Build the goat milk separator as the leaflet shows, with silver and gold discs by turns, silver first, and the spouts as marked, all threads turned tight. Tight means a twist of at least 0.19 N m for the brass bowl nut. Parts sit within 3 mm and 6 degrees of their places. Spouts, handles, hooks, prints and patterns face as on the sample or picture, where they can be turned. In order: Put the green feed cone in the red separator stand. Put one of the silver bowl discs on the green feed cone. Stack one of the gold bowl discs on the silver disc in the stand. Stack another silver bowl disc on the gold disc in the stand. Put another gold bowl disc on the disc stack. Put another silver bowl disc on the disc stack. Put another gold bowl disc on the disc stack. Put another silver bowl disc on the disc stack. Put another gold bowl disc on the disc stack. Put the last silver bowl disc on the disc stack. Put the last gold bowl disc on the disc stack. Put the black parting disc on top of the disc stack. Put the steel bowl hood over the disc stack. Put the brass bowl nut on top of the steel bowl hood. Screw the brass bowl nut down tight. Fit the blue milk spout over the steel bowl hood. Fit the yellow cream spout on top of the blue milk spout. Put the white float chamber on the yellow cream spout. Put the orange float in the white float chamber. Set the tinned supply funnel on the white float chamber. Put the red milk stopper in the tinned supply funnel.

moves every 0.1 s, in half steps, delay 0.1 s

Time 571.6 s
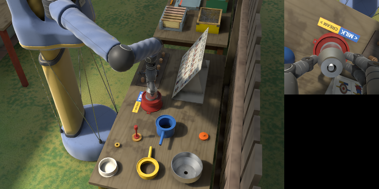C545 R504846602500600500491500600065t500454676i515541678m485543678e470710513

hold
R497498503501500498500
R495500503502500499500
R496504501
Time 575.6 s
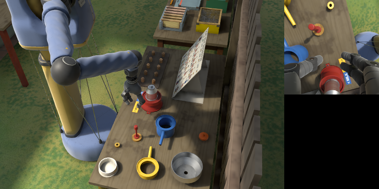C545 R474836555499600501415499552048t500464676i515535678m485535678e410702483

R441530411500452500500
R441536411500450500500
R445540412498450499500
R448548417498452499500
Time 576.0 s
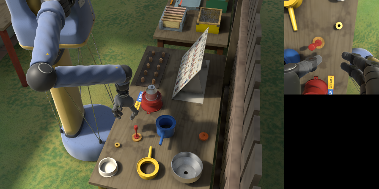C545 R462844536499600501402499519049t500464677i515535678m485535678e386706480

R450556424498452499500
R454566432498450499500
R462572442499452498500
R470574457499458498500
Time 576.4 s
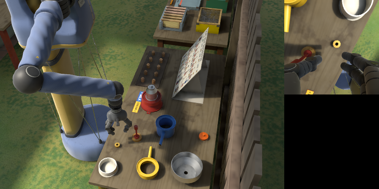C545 R454856523499600500401499489049t500464677i515535678m485535678e377707479

R478566473499466498500
R491546489500478500500
R497528497500488500500
R498510501
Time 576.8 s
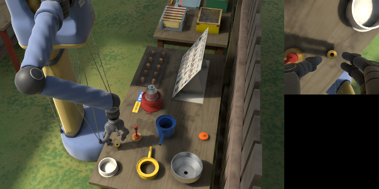C545 R451869517499600500406499467049t500464677i515535678m485535678e380709479

hold
hold
hold
R500508500t500504500i500497500m500497500
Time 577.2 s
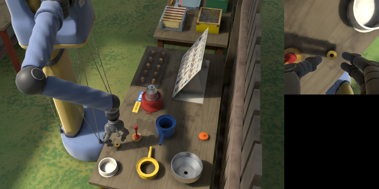C545 R450869517500600500406500467049t500464677i515535678m485535678e380709479

R502520501t500505500i500496500m500496500
R500528500t500505500
R499528502t500505500i500496500m500496500
R498520499t500505500i500496500m500496500
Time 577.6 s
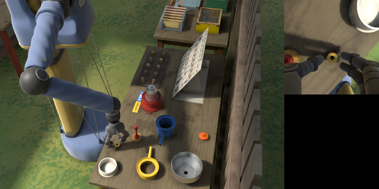C545 R451875517499600500406499467040t500469676i515531678m485531678e384710480

R498512501t500505500m500496500e506510502
R499506504t500505500i500496500m500496500e502510501
Rt500505500i500496500m500496500
Rt500504500m500496500
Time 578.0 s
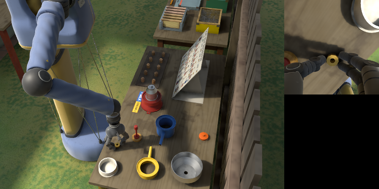C545 R451877517500600500406500467031t500474676i515528677m485527678e385712480

Rt500505500i500496500m500496500
Rt500505500i500496501m500496501
Rt500505500m500496501
Rt500501500i500501500m500501500
R496498501t500506497i500497498m500497498
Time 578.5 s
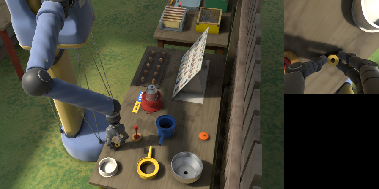C545 R451877517500600500406500467024t500477677i515524678m485523679e385712480

R498496501t500512495i500492497m500492497
R498496501t500515494i500488496m500488496
hold
Ri500488496
hold
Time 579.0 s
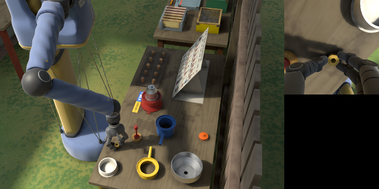C545 R451877517500600500406500467020t500480676i515523677m485522677e385712480

hold
R501484504500494500500
R505470512500488500500
R515454529500478500500
R523442546500468500500
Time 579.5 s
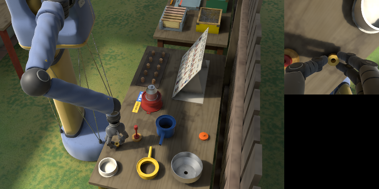C545 R452874518500600500407500463020t500480676i515523677m485522677e383711480

R536436564500458500500
R545434577500452500500
R549438586500448500500
R552442591500448500500
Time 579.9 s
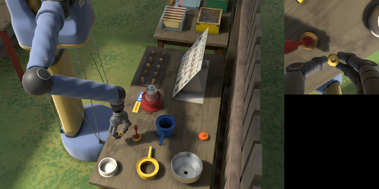C545 R460860531500600500424500435020t500480676i515523677m485522677e390710480

R553446593500448500500
R551448593499448502500
R553448593499446502500
R553448593500448500500
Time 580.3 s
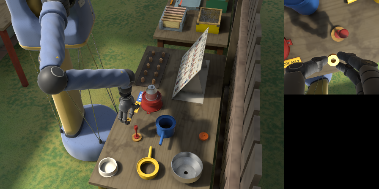C545 R471850550500600500454500411020t500480676i515523677m485522677e408711483

R553450595500448500500e602490528
R553452593500448500500
R555452596500446500500
R553456595502448501500
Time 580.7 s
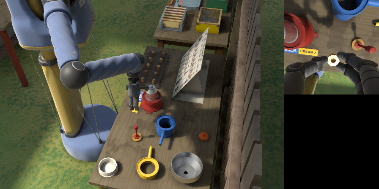C545 R483840569501600500490500400020t500480676i515523677m485522677e431709490

R553458595501448502500
R555460596500448500500e605486556
R553466593500450500500e600484559
R547474585500456500500e587488555
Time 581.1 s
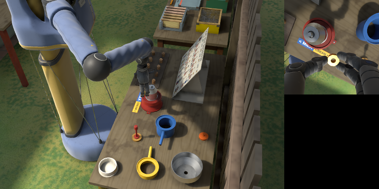C545 R493833586500600500524500403020t500480676i515523677m485522677e448707498

R537488570500464500500e568498548
R527502551500472500500e548506536
R516508531500480500500e526504518
R506508516502488499500
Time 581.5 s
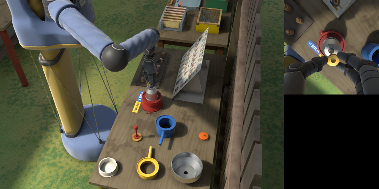C545 R501830601500600499549500413020t500480676i515523677m485522677e465706509

R500504508
hold
hold
R501500504
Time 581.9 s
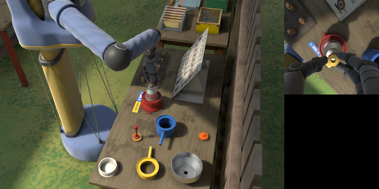C545 R503832603500600501554500416020t500480676i515523677m485522677e466706510

R501504504
R499508502
R498508501
R498506501
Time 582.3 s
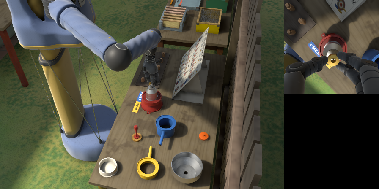C545 R503833603500600501554500416020t500480676i515523677m485522677e467707510

R499502504498500499500
R499500504
hold
hold
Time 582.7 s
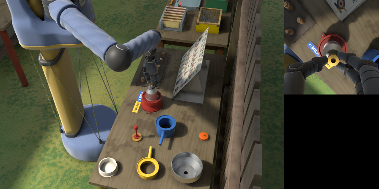C545 R503835603500600500554500416020t500480676i515523677m485522677e467708511

hold
R499496504500540500500
R501496504500580500500
R501498502500598500500t500512496m500488496e493508494
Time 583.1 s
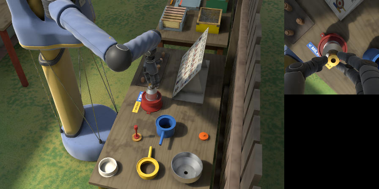C545 R503835603500600500537500407020t500480676i515523677m485522677e467709511

R501498502500600500500
R501496502501600498500
R501496502501600498500
R501496502500600500500e493512496
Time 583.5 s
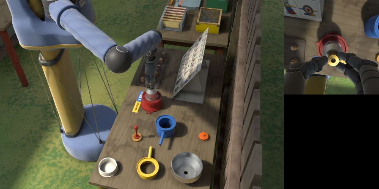C545 R504835603500600500467500406020t500480676i515523677m485522677e466712510

R502496501500600500500
R502496501500600500500e493506496
R500496500500600500500
R500496500500598500500
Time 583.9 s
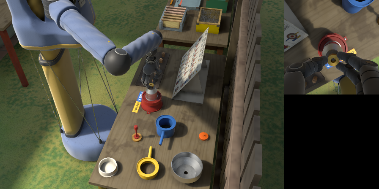C545 R504835603500600500418500443020t500480676i515523677m485522677e466713510

R500496500498600499500
R498496499498600499500e491510493
R498496499501600498500
R498496499501600498500e488508492
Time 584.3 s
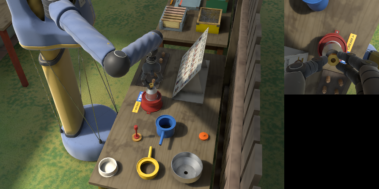C545 R505835602500600500402500520020t500479676i515523677m485522677e464716509

R496496499500600500500
R496496499500598500500
R496496499500600500500e491508495
R496496501500600500500
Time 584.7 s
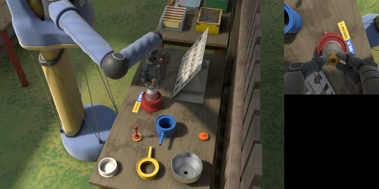C545 R504835601500600500433500574020t500479676i515522677m485521677e463717508

R496496501500600500500
R493496502500600500500e491510495
R493496502500598500500
R495496503500598500500
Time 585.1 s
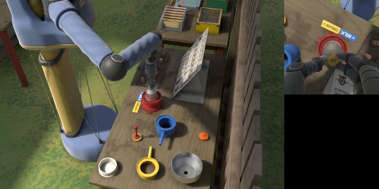C545 R504835601500600500498500600020t500479676i515522677m485521677e462719508

R495496505500600500500e495504496
R495496505500600500500
R495496505500600500500
R494496507500600500500
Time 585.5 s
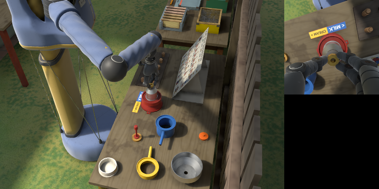C545 R503835601500600500571500570020t500479676i515522677m485521677e461721507

R496496507500600500500e496508499
R496496507500588500500e498502499
R496496505500552500500e496504499
hold
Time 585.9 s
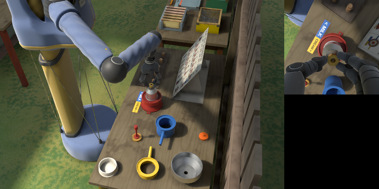C545 R503835602500600500598500518020t500479676i515522677m485522677e461722508

hold
R499496504500496500500i500490497m500490497e499492498
R499496504500494500500t500505498i500496499m500496499e502482499
R501496504500492500500t500499500i500501500m500501500e504478499
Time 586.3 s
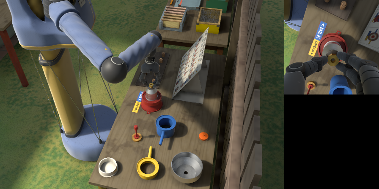C545 R503835602500600500599500511020t500479676i515522677m485521677e462721508

R501496502500486500500t500498500i500502500m500502500e504474499
R501496502500464500500t500498500i500503500m500503500e512456503
R499498502500440500500t500497500i500504500m500504500
R500496500500418500500i500503500e501480498
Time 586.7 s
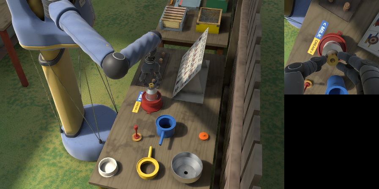C545 R503835602500600500597500523025t500476677i515524677m485524678e464716509

R500498500500406500500i500500499m500501500
R500496500500402500500i500499500e499488498
R499498502500402500500t500499500
R499496502500400500500t500498500i500500501e502484501
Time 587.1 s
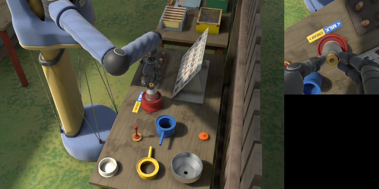C545 R503835602500600500558500582030t500474677i515526677m485526678e465712509

R499498502500400500500m500501500
R499498502500402500500i500501500
R499498502500402500500i500501500e500490500
R499498504500400500500
